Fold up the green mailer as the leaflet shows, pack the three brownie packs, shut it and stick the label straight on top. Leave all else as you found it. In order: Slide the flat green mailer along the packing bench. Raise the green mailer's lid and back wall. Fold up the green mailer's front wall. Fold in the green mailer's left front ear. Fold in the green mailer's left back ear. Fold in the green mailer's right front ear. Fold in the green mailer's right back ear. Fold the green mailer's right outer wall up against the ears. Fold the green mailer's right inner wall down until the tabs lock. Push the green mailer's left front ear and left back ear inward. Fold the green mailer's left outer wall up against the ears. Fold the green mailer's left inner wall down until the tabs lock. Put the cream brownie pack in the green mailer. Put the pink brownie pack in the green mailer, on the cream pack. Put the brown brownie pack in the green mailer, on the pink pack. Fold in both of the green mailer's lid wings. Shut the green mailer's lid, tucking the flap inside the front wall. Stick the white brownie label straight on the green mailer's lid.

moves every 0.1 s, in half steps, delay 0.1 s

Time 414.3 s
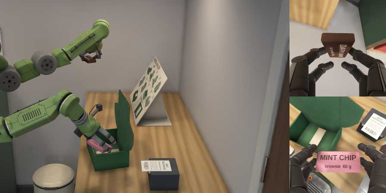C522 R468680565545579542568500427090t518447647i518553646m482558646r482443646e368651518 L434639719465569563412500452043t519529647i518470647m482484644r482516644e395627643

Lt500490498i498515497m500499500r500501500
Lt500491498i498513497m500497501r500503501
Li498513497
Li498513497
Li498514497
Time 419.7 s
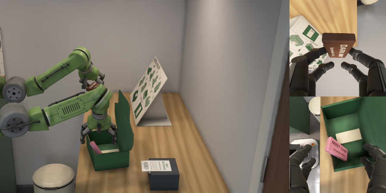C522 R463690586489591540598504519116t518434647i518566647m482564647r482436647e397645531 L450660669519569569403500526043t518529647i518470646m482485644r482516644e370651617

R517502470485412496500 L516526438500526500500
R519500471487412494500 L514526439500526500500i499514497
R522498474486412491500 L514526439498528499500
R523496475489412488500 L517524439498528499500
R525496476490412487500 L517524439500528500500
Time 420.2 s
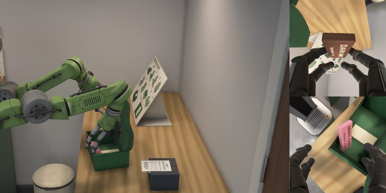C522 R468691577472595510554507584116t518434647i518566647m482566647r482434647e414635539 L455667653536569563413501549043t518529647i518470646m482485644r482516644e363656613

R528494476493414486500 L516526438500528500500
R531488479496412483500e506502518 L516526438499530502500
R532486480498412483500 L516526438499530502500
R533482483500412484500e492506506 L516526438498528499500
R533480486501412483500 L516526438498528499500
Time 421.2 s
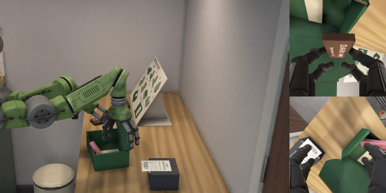C522 R486682569506599491419510558116t518434647i518566647m482566647r482434647e416642542 L465681622560569539446500584043t518529647i518470647m482484644r482517644e355661611

R537446502514412493500 L517526439500530500500
R537440505515412494500 L517524439500528500500i499515497m500501500
R535440505515418494500 L516524443498526499500i499514497
R520460504510448498500 L508514465498518499500i499514497
R504484501504480498500 L500504487i499514497r500501500
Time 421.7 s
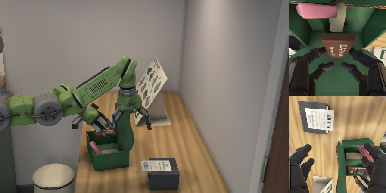C522 R498667571511599513403514479116t518434647i518566647m482566647r482434647e423637539 L471689604569569521471500596043t518529647i518470647m482484644r482515644e355663610

Lt500492498i499512498m500498501r500503501
Lt500494499i499508499m500494502r500506502
L497498500i499509499
Li499509498
R500500500 L500500500i499509498m500499500r500501500
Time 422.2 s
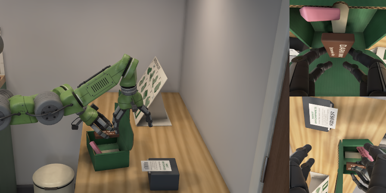C522 R498666571511598514404514475116t518434647i518566647m482566647r482434647e424636538 L471689604569569520472500596044t518529647i518469647m482480645r482520646e355664610

R500500500 L502500501
R497500500 Li499510498
Li499510498r500499500
Li499510498m500501500
Li499510498
R490498502498508499500t500506500i500495500m500495500r500505500e503498500 L487492518500494500500t500490497i499514496m500505498r500496498e499514502
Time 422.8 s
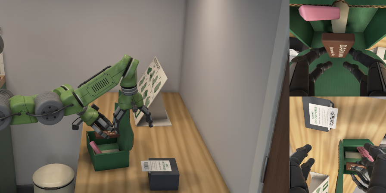C522 R498666571511598514404514475116t518434647i518566647m482566647r482434647e425636538 L472689604569569520472500596043t518529647i518470647m482479645r482520646e355664610

R475494508501524496500t500512500i500490500m500490500r500510500e476516504 L468480557500482500500t500486496i499520494m500510496r500490496
R460492514502538491500t500511500i500488500m500489500r500512500e464532506 L455468588500472500500t500485495i499522493m500511496r500489496
R453492518501544490500t500507500i500489500m500489500r500512500 L455460598500468500500t500482495i499526492m500511496r500489496
R454498521499548492500t500504500i500488500m500488500r500512500 L459458599500466500500t500480493i499529490m500510496r500490496
R457502524499552492500t500504500i500490500m500489500r500510500 L469454599502462501500t500478493i499531489m500509497r500491497
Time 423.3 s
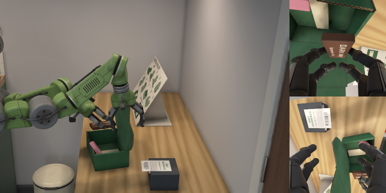C522 R492665573519598511402519499092t518446647i518554647m482554647r482447647e417641540 L464684620565569531457501590042t518528647i518470647m482491641r482509641e350664612

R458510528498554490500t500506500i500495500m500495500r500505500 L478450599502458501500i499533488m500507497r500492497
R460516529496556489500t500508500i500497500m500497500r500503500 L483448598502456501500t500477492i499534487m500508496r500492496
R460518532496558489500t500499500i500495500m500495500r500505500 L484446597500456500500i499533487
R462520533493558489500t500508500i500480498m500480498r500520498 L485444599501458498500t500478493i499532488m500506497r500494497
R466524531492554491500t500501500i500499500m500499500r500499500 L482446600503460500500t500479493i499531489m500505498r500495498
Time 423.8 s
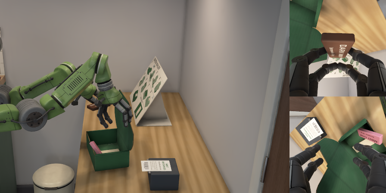C522 R481668580531595497416529546074t518453647i518544647m482543647r482457647e406647546 L458671646550570552428501569041t518528647i518470647m482494640r482506640e356659613

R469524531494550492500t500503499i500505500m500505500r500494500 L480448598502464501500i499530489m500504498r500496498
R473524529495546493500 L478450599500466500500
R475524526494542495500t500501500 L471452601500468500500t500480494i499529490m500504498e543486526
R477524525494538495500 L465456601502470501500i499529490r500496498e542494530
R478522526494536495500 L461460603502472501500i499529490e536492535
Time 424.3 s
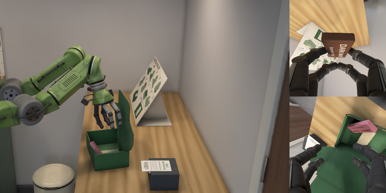C522 R474675588531592476446538575070t518457646i518542646m482542647r482457646e401645554 L452658673531570565409501542042t518528647i518470647m482494640r482506641e368653618

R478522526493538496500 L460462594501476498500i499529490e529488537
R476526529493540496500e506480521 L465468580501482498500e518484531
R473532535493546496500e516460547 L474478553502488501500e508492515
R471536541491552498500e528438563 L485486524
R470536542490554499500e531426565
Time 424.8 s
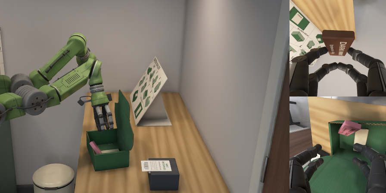C522 R468682596523588459478545587070t518457647i518543646m482543646r482457646e403638564 L443650696518570569403500525042t518528647i518470647m482494640r482506641e374650626

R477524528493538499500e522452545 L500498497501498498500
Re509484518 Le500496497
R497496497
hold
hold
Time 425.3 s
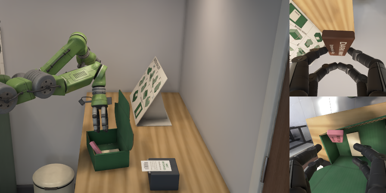C522 R464687602511586450502551586070t518457647i518543646m482543646r482457646e407628574 L443650698517569570403500523042t518528647i518470647m482494640r482506641e374650626

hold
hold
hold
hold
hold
